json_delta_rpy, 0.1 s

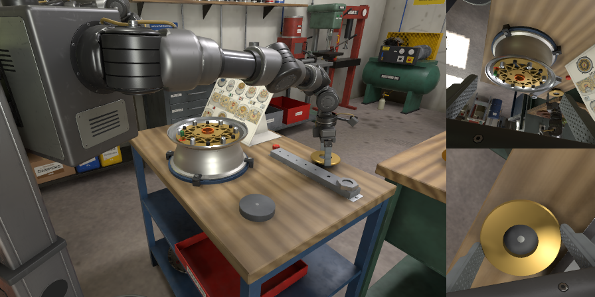R 645 -551 34, 3 -12 -99, -96 -27 0, 99. L 535 110 307, -21 -60 -77, 94 -33 0, 110. Base. Camera -295 -621 477, 80 42 -43, 46 -89 -1

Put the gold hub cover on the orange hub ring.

{"right": {"grip": 0.81}}
